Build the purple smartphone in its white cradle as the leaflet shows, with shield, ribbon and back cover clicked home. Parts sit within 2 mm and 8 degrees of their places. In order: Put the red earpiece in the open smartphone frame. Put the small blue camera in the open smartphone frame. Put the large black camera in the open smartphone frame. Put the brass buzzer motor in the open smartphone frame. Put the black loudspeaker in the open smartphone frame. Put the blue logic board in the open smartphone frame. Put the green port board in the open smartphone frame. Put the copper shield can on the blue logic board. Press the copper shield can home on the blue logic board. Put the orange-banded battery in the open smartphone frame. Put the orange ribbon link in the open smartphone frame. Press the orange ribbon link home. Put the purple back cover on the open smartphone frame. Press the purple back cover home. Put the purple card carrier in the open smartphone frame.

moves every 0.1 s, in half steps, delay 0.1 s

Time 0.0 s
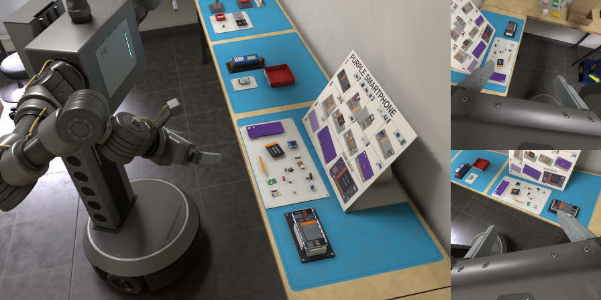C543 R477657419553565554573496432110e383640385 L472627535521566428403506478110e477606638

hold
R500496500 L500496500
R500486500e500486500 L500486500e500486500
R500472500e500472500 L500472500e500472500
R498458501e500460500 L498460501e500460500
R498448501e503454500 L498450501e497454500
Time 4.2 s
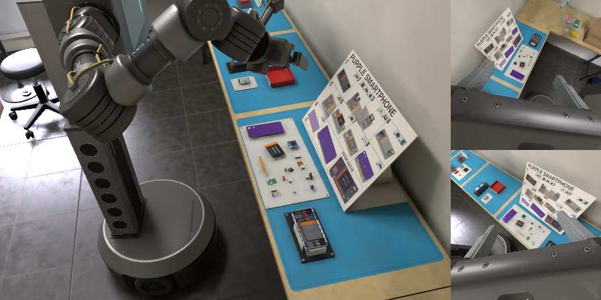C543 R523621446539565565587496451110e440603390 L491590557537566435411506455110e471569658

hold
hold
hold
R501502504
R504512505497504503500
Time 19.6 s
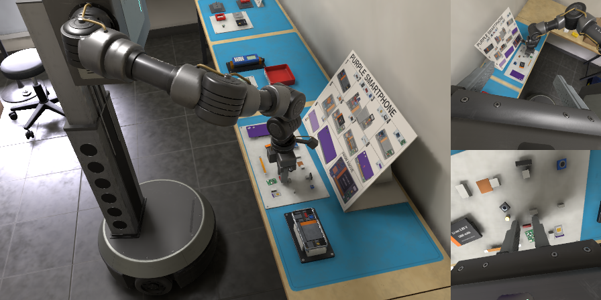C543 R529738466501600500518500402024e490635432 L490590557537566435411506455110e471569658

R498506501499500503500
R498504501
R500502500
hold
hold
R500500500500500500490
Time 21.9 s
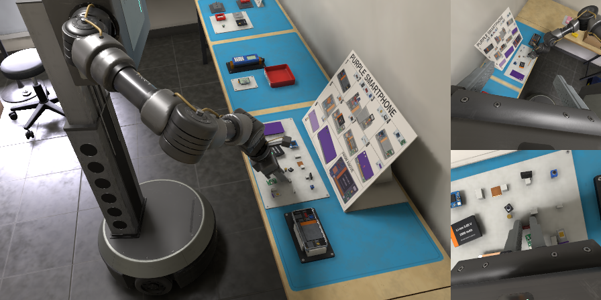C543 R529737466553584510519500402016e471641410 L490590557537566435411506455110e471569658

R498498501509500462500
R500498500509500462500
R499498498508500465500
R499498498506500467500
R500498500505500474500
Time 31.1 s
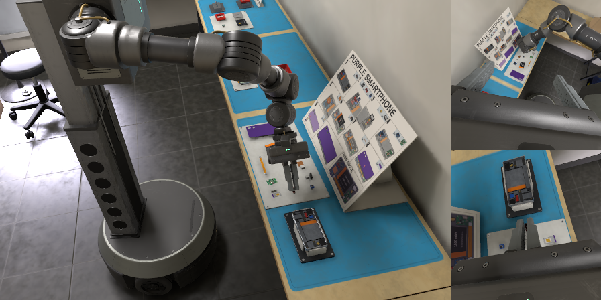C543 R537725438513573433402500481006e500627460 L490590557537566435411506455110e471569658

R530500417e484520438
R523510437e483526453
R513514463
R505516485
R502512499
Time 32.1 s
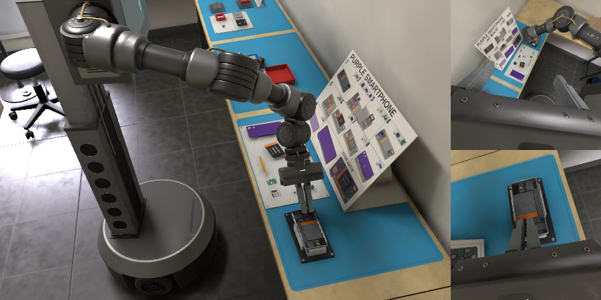C543 R542728424513573433402500481006e497633450 L490590557537566435411506455110e471569658

R498508501e499514496
R498512501e495516493
R497512499500502500500e497520497
R500506500
R498506501
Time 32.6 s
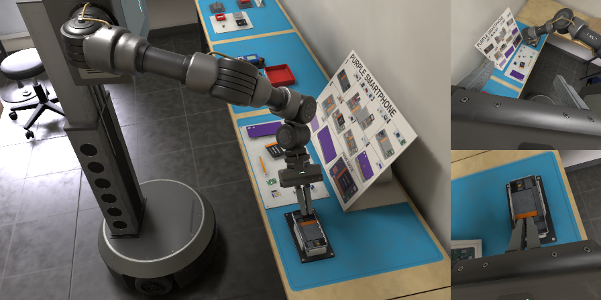C543 R542731424512573433402500482006e497637450 L490590557537566435411506455110e471569658

hold
R500500500
hold
hold
R500500500500500500507
hold
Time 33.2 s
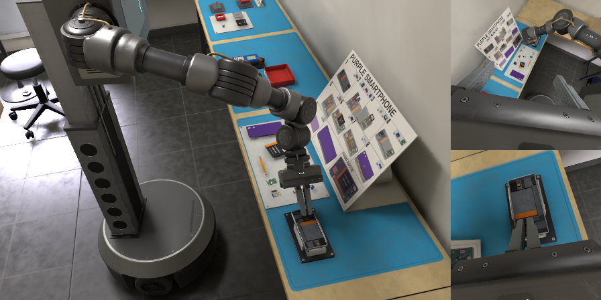C543 R542731424512573433402500482006e497637450 L490590557537566435411506455110e471569658

hold
hold
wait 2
R500488500500498500500
R501476502500496500508
R503472507500488500500
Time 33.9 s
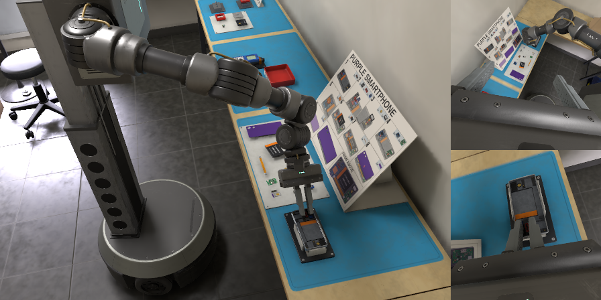C543 R542729424513573433402500481015e497635449 L490590557537566435411506455110e471569658

R505478513499478498500
R507484519499470498500
R509490522500464500500e492478469
R510494524500462500500e486488458
R508496527500462500500e482496453
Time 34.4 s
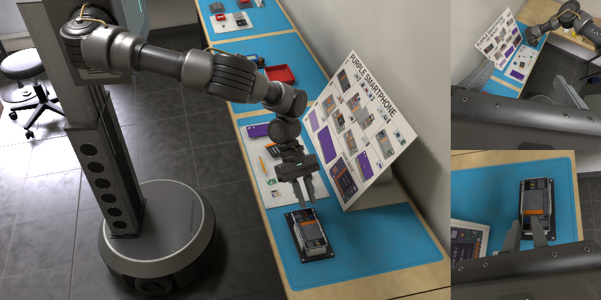C543 R544725429530573439410500456021e495629442 L490590557537566435411506455110e470570658

R510498524499462498500e480500454
R510502524499462498500e479502452
R508502525500462500500e474508450
R508502527500460500500e470508445
R508502525499460498500e471502447
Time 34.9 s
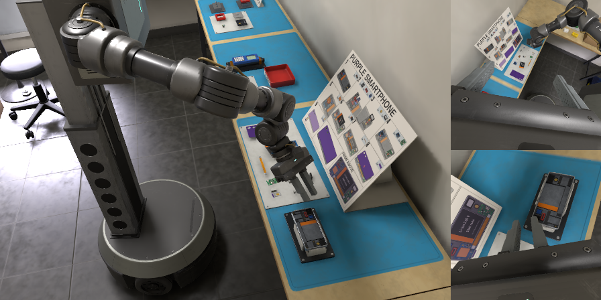C543 R546725436549573452430500429021e489631430 L490590557537566435411506455110e471569658

R508502525501460497500e466504451
R508502525502462499500e465504449
R508502527500462500500e466506451
R508502527499460498500e465506454
R508502527499460498500e466504458
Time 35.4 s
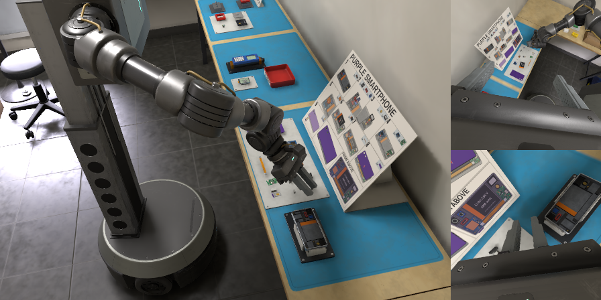C543 R548726442563572471458500409021e481632418 L490590557537566435411506455110e471569658

R508502525501460497500e466506462
R508502527502460499500e467510466
R508504525500460500500e469514469
R508504527500460500500e476510477
R508506527501460497500e481512484
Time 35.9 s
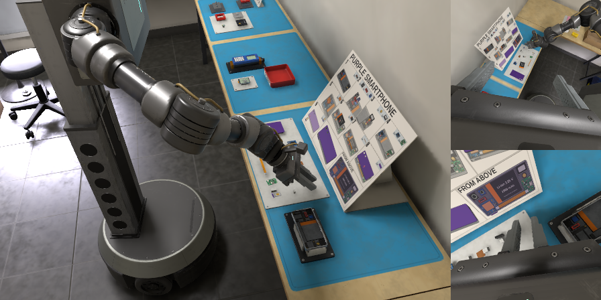C543 R550726449570571494491500400021e473634411 L490590557537566435411506455110e471569658

R506508526501462497500e481518486
R505510524499466498500e485514489
R505510517499474498500
R503514512500484500500
R500516506500492500500
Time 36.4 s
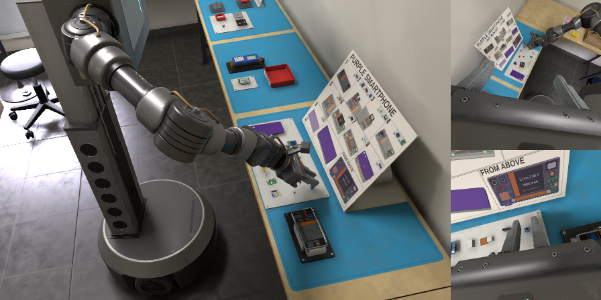C543 R552729454570571512516500401021e471637409 L490590557537566435411506455110e471569658

R501512502500496500500
hold
hold
hold
R498508501
R499514503500498500500
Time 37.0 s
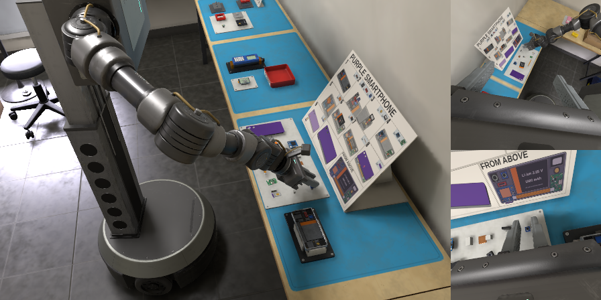C543 R552731454570571513518500402021e471638410 L490590557537566435411506455110e471569658

R501518502
R502516499
R500510500
R498506501
hold
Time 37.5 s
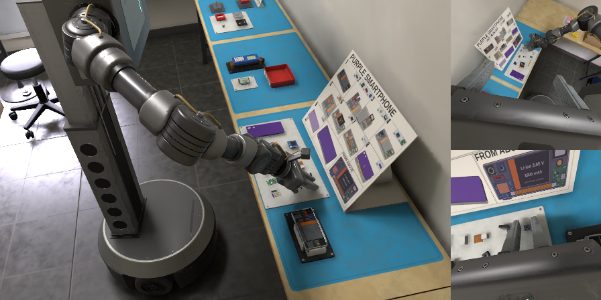C543 R552734454570571514519500402021e472641411 L490590557537566435411506455110e471569658

hold
hold
R500500500500500500488
hold
hold
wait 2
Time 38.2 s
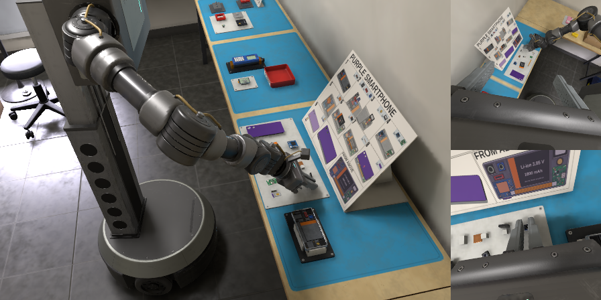C543 R552734454570571513519500402010e471641411 L490590557537566435411506455110e471569658

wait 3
R500488500
R500476496
R497464482
R492460462
R487466434
R484478416
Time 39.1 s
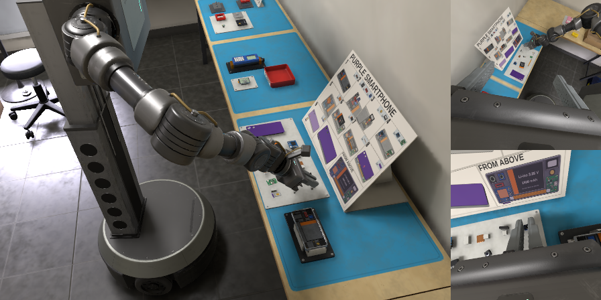C543 R551727449570571513519500402010e466635405 L490590557537566435411506455110e471569658

R481488404500502500500e444492457
R484492405e447498463
R485502420e462498474
R489510440e477502485
R493516466
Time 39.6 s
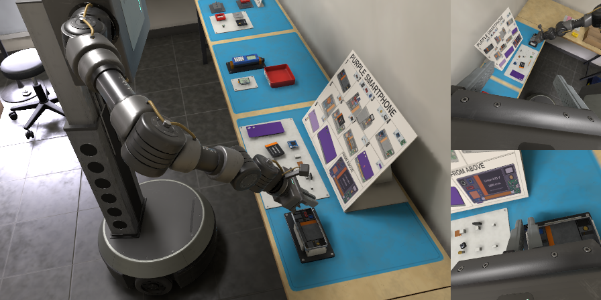C543 R546726427570571513518500402010e455634397 L490590557537566435411506455110e471569658

R499516487
R499512498500502500500
hold
hold
hold
